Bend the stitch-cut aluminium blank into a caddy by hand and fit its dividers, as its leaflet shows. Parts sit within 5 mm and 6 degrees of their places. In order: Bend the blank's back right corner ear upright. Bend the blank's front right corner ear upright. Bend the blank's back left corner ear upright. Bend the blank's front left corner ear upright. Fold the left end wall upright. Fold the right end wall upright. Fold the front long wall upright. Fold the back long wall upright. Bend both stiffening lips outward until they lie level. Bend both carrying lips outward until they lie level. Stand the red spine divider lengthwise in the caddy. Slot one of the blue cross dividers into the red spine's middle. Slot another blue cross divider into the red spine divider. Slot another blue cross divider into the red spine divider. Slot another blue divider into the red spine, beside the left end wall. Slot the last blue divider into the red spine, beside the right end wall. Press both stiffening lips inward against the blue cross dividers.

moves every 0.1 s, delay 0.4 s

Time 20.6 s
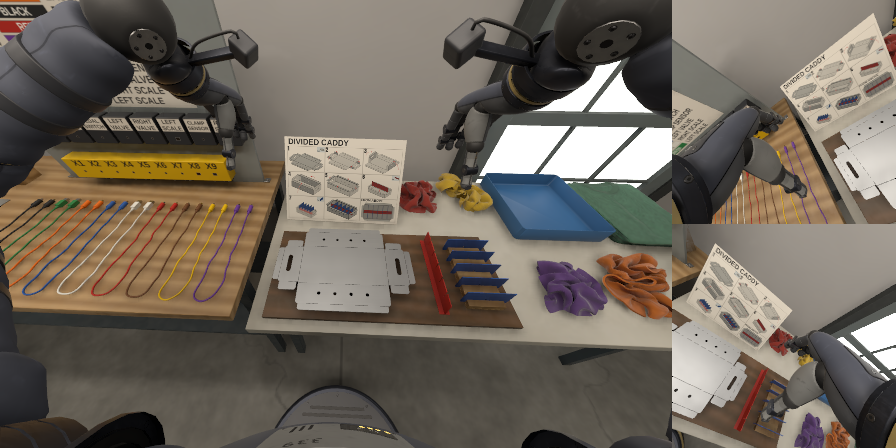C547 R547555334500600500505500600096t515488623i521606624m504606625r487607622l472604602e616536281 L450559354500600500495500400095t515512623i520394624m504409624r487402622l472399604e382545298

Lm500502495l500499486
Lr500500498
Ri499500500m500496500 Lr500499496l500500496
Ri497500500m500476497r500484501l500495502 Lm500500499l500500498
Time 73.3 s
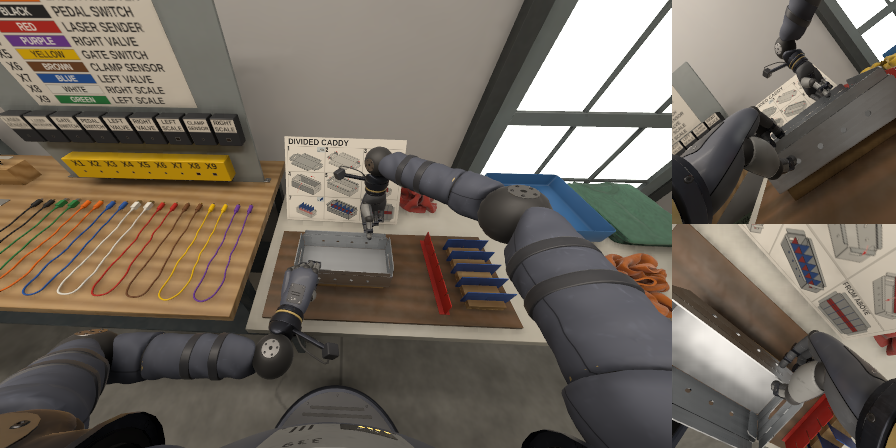C547 R522634360500569428500572569012t515527624i516564626m506543574r490541566l479539560e567567313 L484635327518570569482572433011t515472625i516435626m506456574r490459566l479461560e390612274

Rt500499500i501493500 Lt500495500
Rt501512497i502489496m500500499r500500499l500500499 Lt500495500i500500499
Rt502525492i504480490m500500497r500500497l500500497 Lt500495500
Rt503533486i505474485l501500497 Lt500494498i501509498
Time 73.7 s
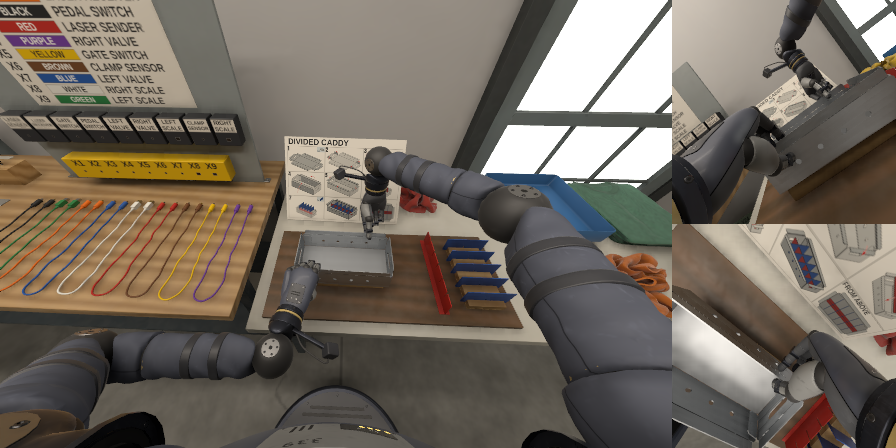C547 R521634360500570428500572570006t515529625i516557626m506543574r490541566l479539560e568567313 L484634327518570569482572433005t515467625i515439626m506456574r490459566l479461560e390612275

Rt503531487m501500497r500500497 Lt502484493i504520493m500500497r500500497l500500498
Rt503526489m501500497r500500497l501501497 Lt503475487i505529487
Rt503524490i505477488m500500497 L500500500501500499500t503473487i505529486m500500497r500500497l500500497
R499502499497500500500m500500497r500500497 L501501499505500499500i504525488m500500497r500500497l501500497
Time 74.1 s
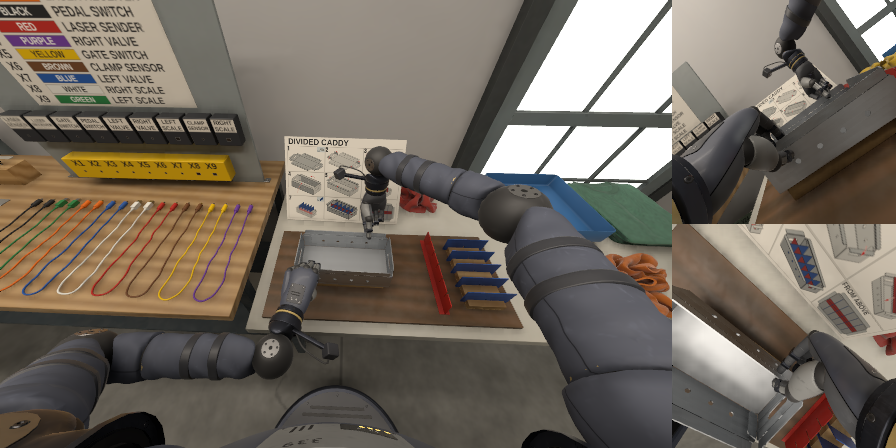C547 R522634360500570428500572570000t515532624i517552625m506543572r490541564l479539558e568567313 L484635327518570569482571432000t515462625i515438626m506456574r490459566l479461560e390612275

R499502499495500500500m500500497r500500497l500500498 L501502500509500498500t502477489m500500497
R499502499495500500500 L500503500511501497500m500500497r500500497l501499498
R499502499495499500500t503524489m500500497r500501497l500500498 L500503500512501497500i505525488m500500497r500500497l500500498
R499502499494499500500 L500503500512500498500
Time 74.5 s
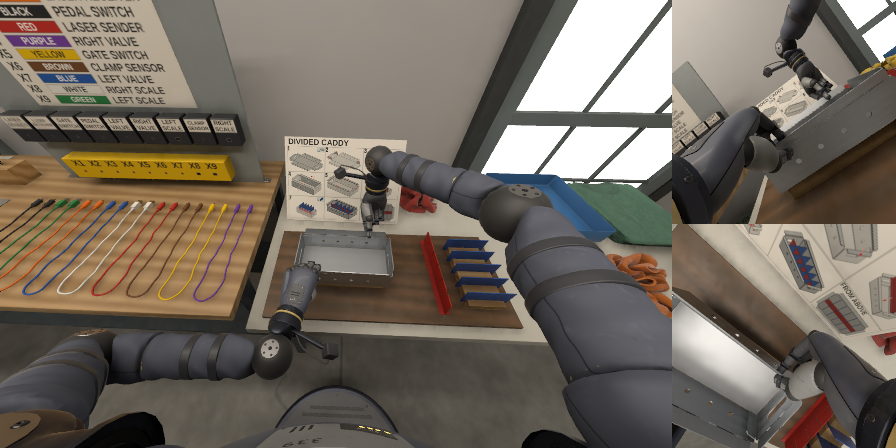C547 R522634360500570429500571570000t516537623i517549624m507544569r490541561l479540555e568567313 L483634327518570569483572432000t516458623i518444624m506456571r490459563l479461557e390612274

R499502498494500500500 L500502500511500498500t504477489i505526487m500500497r500499497l500500498
R499502498m500501498r499501499l500501499 L500502501
Lt504478489m500500497r500499498l500499498
L501501502502500500500
